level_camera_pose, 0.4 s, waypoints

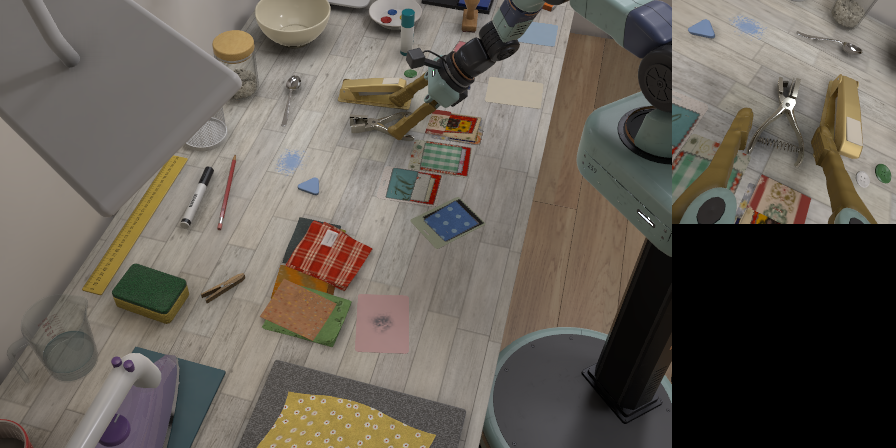R 89 944 1118, -69 72 5, 7 0 100, 74. Camera 976, -2 74 67, 100 2 0
R522736530431572505507500600074

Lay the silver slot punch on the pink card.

R514737530431572505507500600041
